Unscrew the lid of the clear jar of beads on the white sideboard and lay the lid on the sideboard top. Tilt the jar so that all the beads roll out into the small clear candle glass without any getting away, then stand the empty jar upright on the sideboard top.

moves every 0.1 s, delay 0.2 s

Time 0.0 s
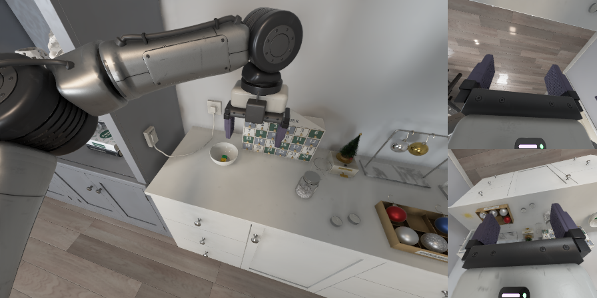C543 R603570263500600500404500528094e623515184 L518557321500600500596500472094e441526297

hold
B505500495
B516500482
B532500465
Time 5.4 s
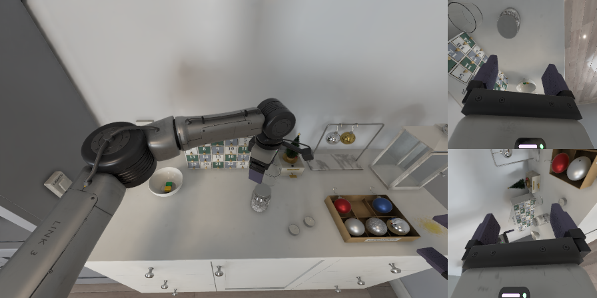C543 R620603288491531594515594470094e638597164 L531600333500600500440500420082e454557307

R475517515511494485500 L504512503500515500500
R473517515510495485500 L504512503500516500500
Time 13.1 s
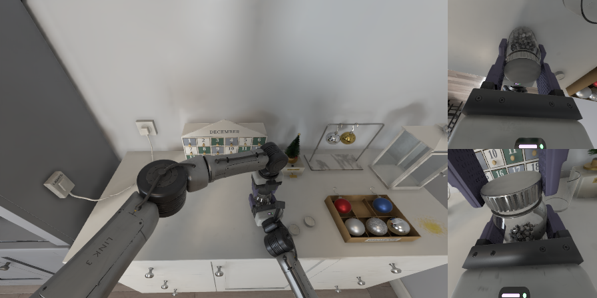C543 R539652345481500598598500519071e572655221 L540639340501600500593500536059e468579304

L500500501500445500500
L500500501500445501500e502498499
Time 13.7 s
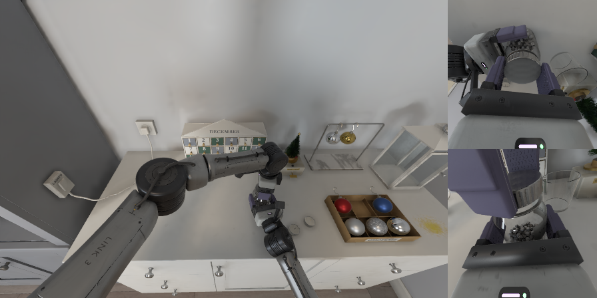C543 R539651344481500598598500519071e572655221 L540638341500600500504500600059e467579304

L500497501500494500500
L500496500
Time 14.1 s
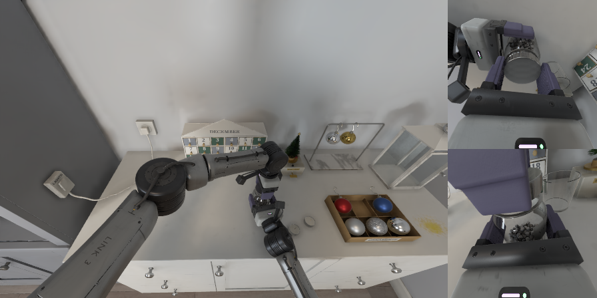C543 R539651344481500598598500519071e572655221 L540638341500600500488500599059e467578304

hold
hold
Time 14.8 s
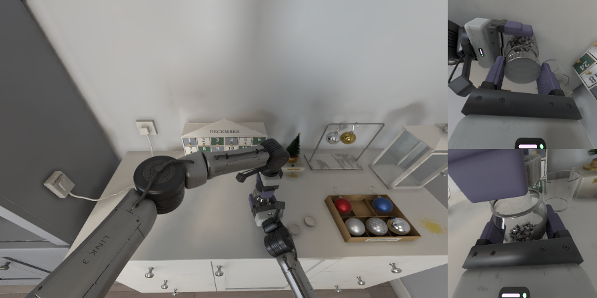C543 R539652344481500598598500519071e572655221 L540634341500600500490500600060e467576305

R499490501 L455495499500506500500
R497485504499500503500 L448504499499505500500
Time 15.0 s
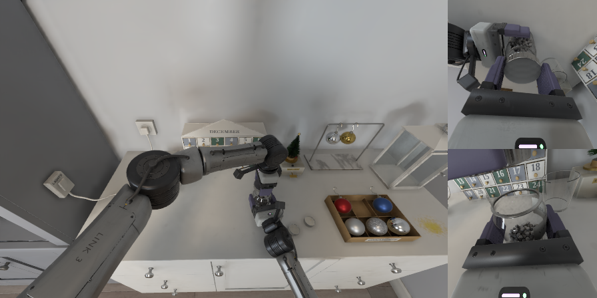C543 R539651344481500598598500519071e572655221 L535629341500600500495500600061e459572307

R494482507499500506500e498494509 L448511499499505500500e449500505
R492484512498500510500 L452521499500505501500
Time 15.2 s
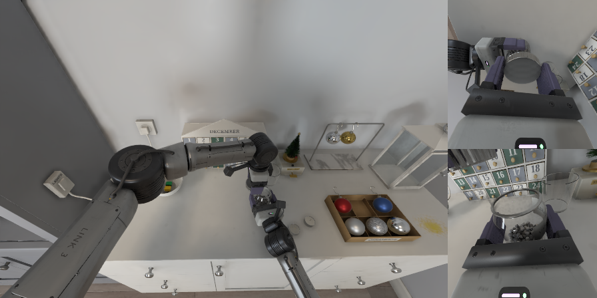C543 R539650344481500598598500519071e573655221 L527629340500600501498499600061e453572308

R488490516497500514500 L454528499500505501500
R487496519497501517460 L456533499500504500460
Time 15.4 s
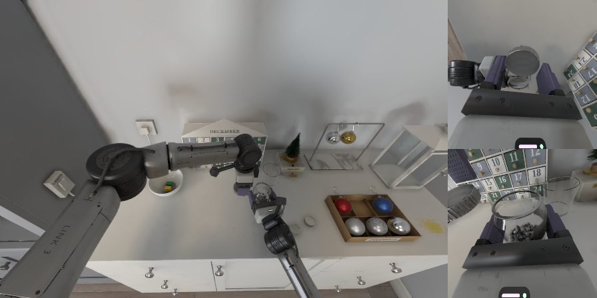C543 R537645346481500598598506519073e572653225 L514633340501600500503500600058e437573310

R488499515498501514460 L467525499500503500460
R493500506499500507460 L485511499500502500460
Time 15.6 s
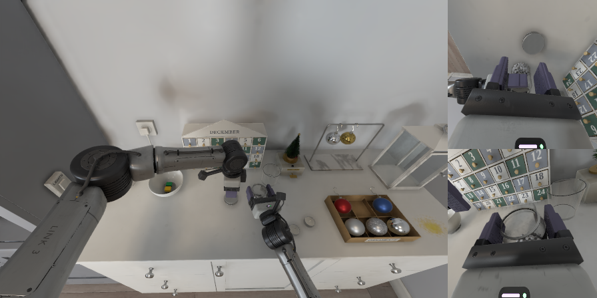C543 R535644350481500598597518518074e568652228 L504639340500600500507500600049e428576309

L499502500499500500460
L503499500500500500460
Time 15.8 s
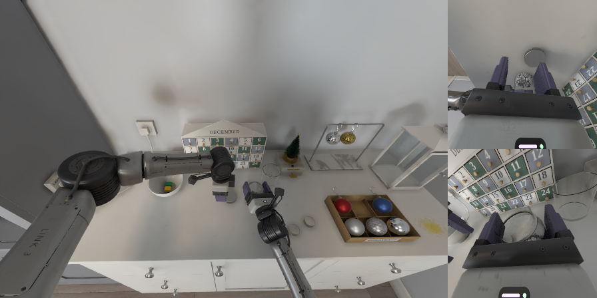C543 R532644353482499598595527518075e565652230 L498644340500600501509499600046e425578309

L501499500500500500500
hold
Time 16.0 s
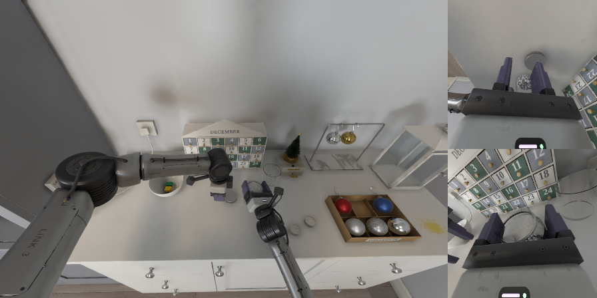C543 R533644353482500598595527518076e565652230 L498644340500600500508500600028e425578309

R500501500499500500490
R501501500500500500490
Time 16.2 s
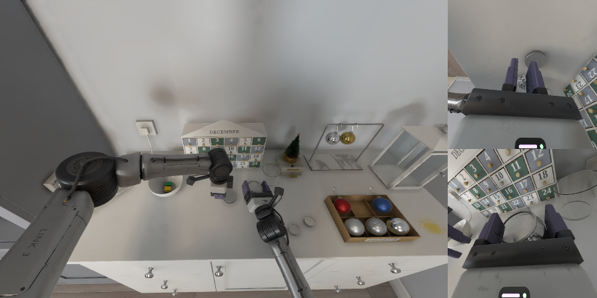C543 R533643353482500598595527518074e565652230 L498644340500600500509500600010e425578309

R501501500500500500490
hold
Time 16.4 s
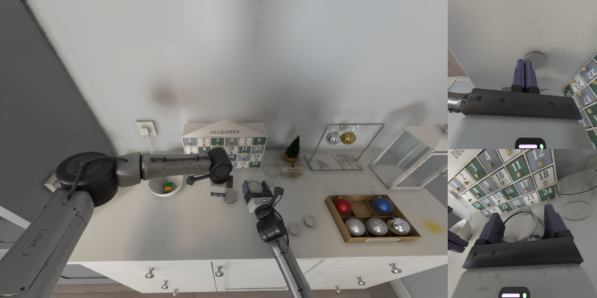C543 R533643353482500598595527518074e566652230 L498644340500600500509500600000e425578309

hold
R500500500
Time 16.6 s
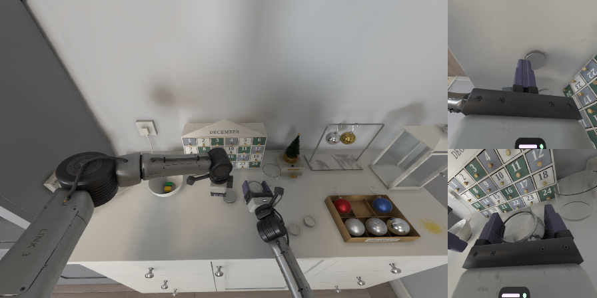C543 R533643353482500598595527518074e566652230 L498644340500600500508500600000e425578309

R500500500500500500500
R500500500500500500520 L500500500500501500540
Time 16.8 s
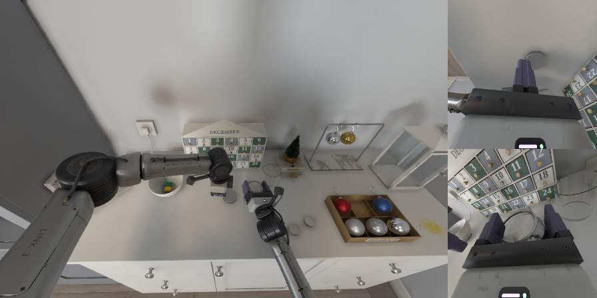C543 R533643353482500598595527518074e566652230 L498644340500600500508500600000e425578309

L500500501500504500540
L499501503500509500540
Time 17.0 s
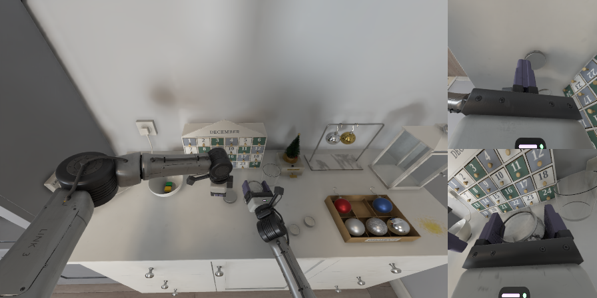C543 R533643353482500598595527518074e566652230 L498644340500600500508500600000e425578309

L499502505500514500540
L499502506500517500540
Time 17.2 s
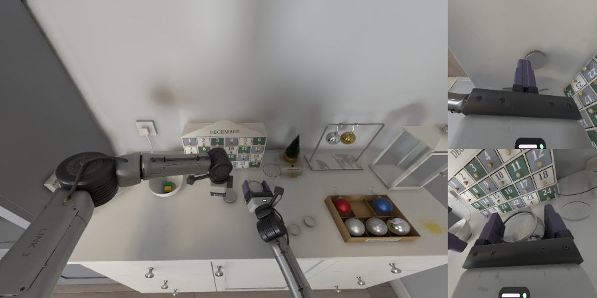C543 R533643353482500598595526518074e566652230 L498644340500600500511500599000e425578309

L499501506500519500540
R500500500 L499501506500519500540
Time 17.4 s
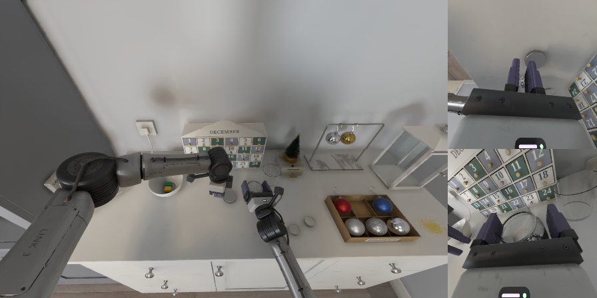C543 R533643353482500598595527518086e566652230 L498644341500600500521500598019e425578309

R500502499501500498500 L499502506500519500540
R500504498501500496500 L499502506500519500539
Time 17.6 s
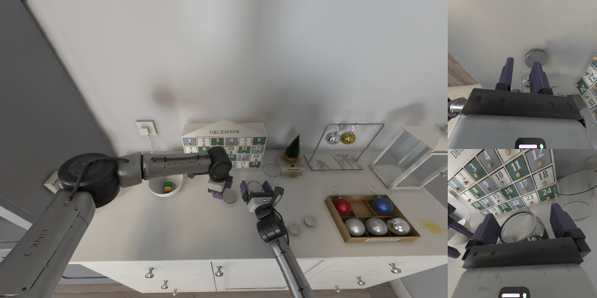C543 R533643353482500598595527518094e566652230 L498644342500600500534500594037e426579309

R499507497501500494500 L499502506500519500500e502499500
R499509496501500492500 L499502506500519500500e502498500
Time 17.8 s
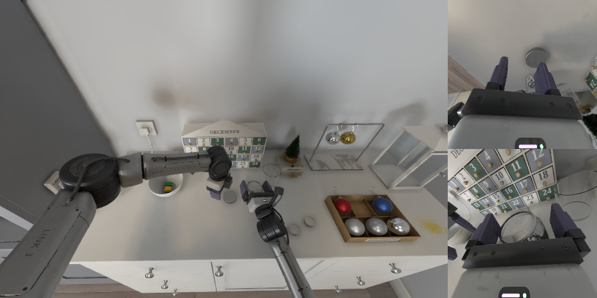C543 R533644353482500598595526518094e566652230 L498645344500600500547500588055e426579309

R499512496502500490500 L499501507500519500500
R500512496502500489500 L499502506500518500500
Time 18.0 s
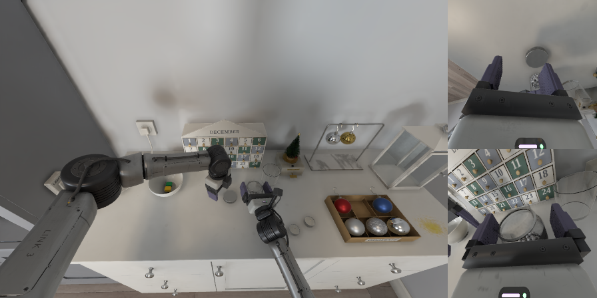C543 R533646352482500598596520518094e565653228 L497645345500600500562500579077e427579309

R500511496502500490500 L499502506500518500500
R500509496501500492500 L499502506500517500500
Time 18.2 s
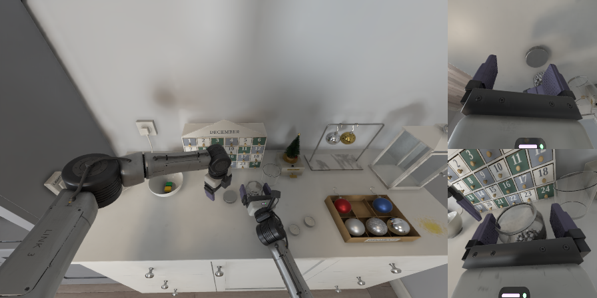C543 R533647351482500598597514518094e565653228 L497645347500600500570500572085e427579309

R499506497501500494500 L499501505500513500500
R500504499501500496500 L499500503500508500500
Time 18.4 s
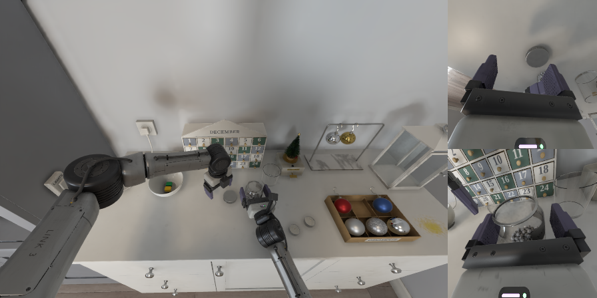C543 R533650350482500598598506518094e565654227 L497646348500600500579500562085e428580309

R500502500
hold
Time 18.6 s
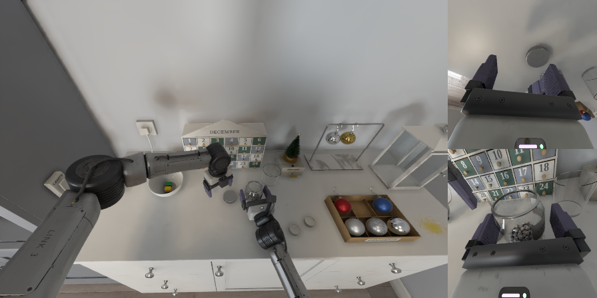C543 R533651350482500598598501518094e564654226 L497646349500600500586500552085e428580309

R500500500500500500460
R500500500500500500460
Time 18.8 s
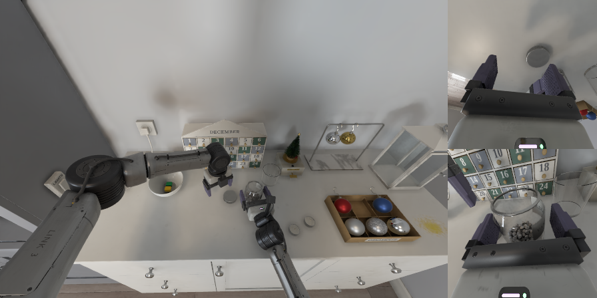C543 R533652350482500598598500518094e564654226 L496646349500600500586500550085e428580309

R500500500500500500460
hold
hold
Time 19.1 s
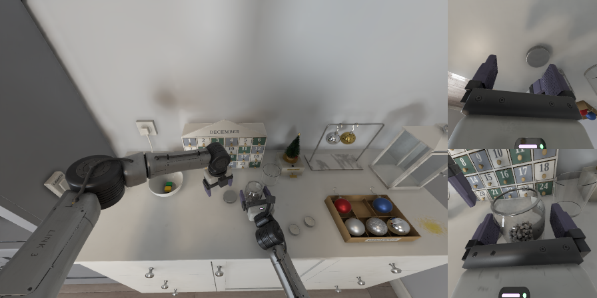C543 R533652350482500598598500518094e564654226 L496646349500600500586500551085e428580309

R500500500500500500460
R500500500500500500460
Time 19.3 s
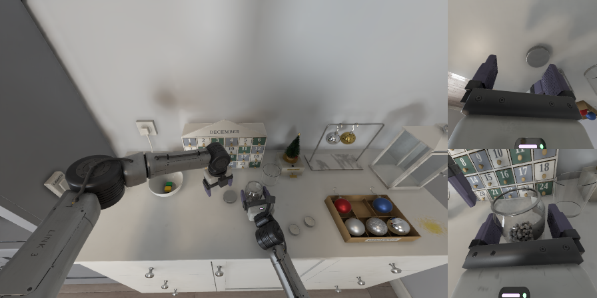C543 R533652350482500598598500518076e564654226 L496646349500600500586500551085e428580309

R500500500500500500490
R500500500500500500490
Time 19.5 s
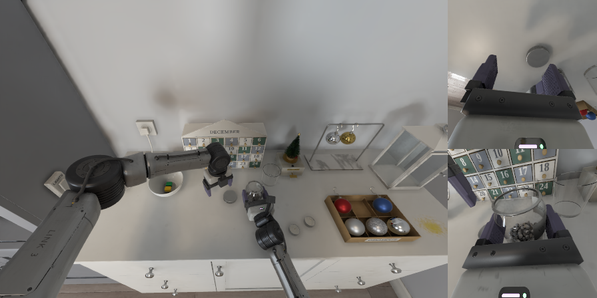C543 R533652350482500598598500518071e564654226 L496646349500600500586500551085e428580309

R500500500500500500490
hold
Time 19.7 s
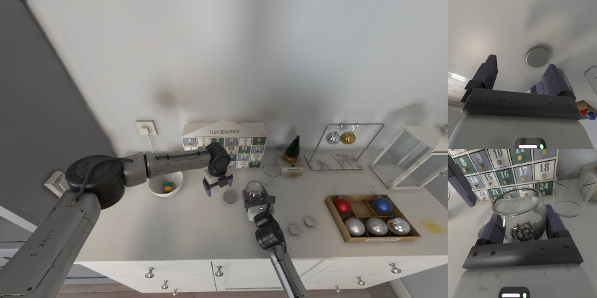C543 R533652350482500598598500518071e564654226 L496646349500600500586500551085e428580309

hold
hold
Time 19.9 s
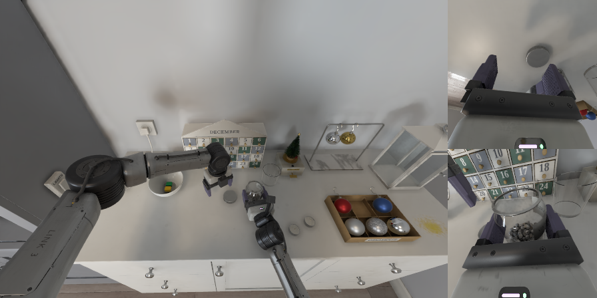C543 R533652350482500598598500518071e564654226 L496646349500600500586500551085e428580309

hold
R500496500 L504504501
R502491500 L508508501
R509486501 L514513501
R518484504 L518517502
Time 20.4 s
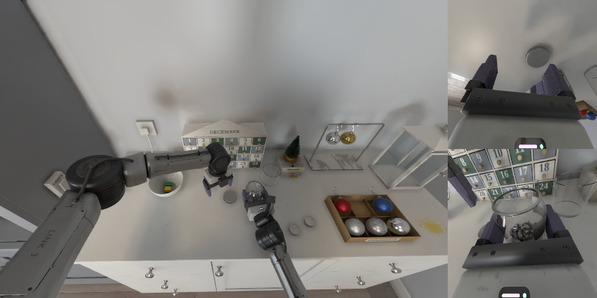C543 R532651350482500598598500518071e566654226 L497647349500600499586500551085e430581309

R528486506 L520519502
R534490506 L519519503
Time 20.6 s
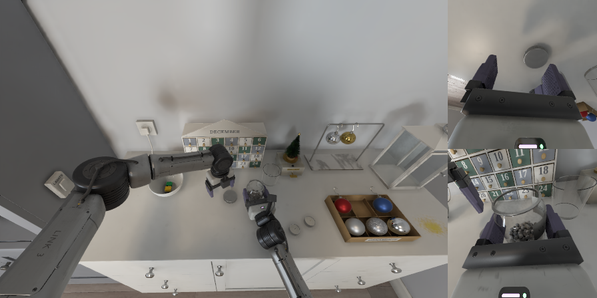C543 R535648350482500598598500518071e570652227 L501650350500600499586500551085e434584309

R530494505 L516520502e521509498
R520496504 L512519501501501500500
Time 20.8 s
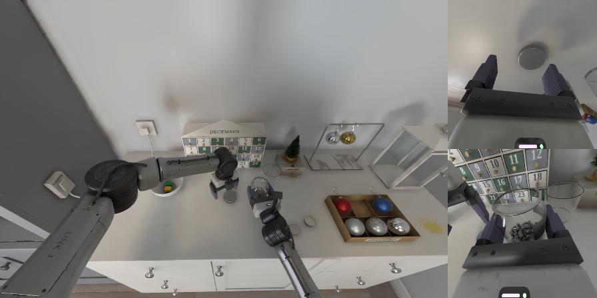C543 R541646351482500598598500518071e577650228 L505654350500600499586500551085e439587309

R509498502 L506519501
R503499501 L501518501
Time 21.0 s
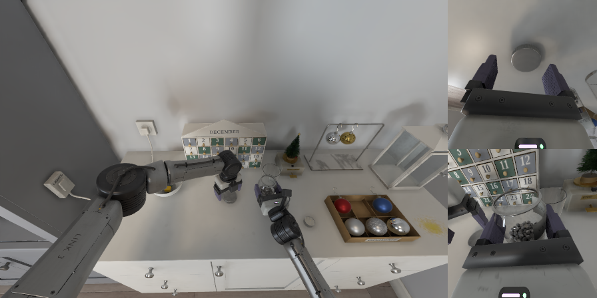C543 R546645352482500598598500518071e579649229 L507658350500600499586500551085e441587308

L500514500
L500509500
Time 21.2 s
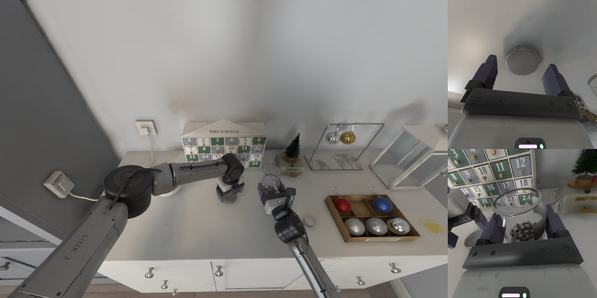C543 R549644352482500598598500518071e581648229 L509661351500600500587500550085e444589308

L500505500
L500502501
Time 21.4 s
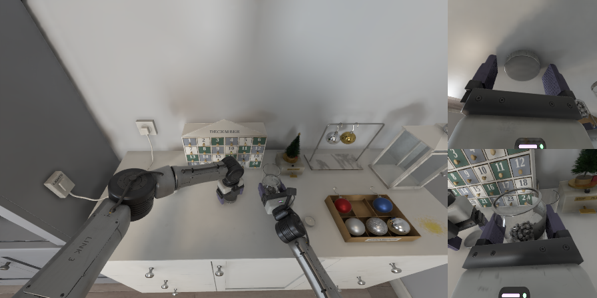C543 R549644352482500598598500518071e581648229 L509665350500600500587500550085e445592307

L500500501
L500499500500500500460
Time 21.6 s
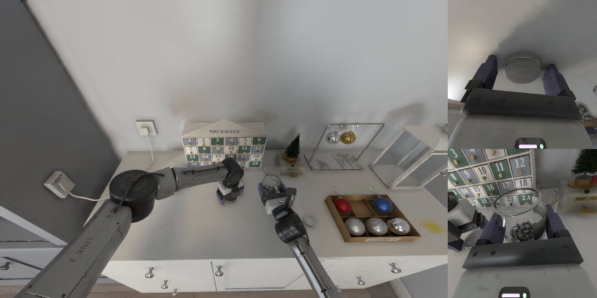C543 R549644352482500598598500518071e581648229 L509666350500600500587500550085e445592307

L500499500500500500460
L500500501500499500460
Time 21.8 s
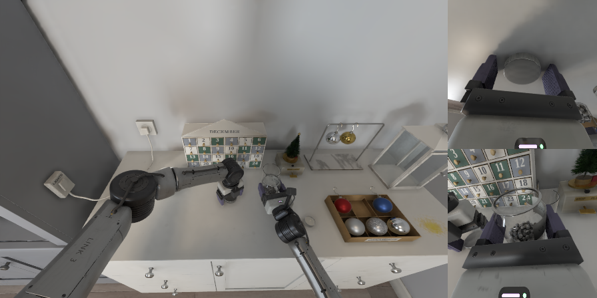C543 R549644352482500598598500518071e581648229 L509666350500600500587500550085e445592307

hold
L500500500500500500500
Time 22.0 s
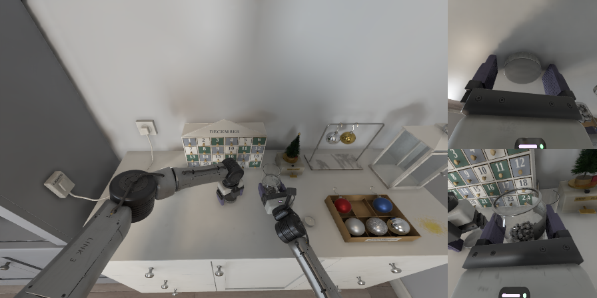C543 R549644352482500598598500518071e581648229 L509666350500600500587500550085e445592307

L500500500500501500460
L500500500500500500460
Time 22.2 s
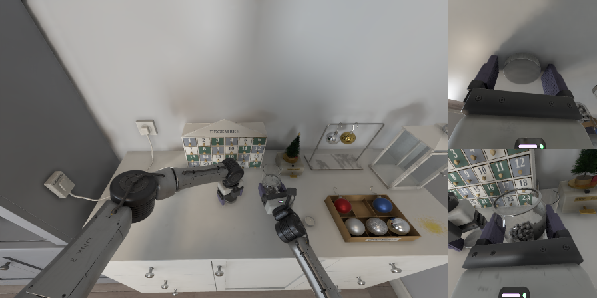C543 R549644352482500598598500518071e581648229 L509666351500600500586500551076e445592307

L500500500500500500490
L500500500500500500490
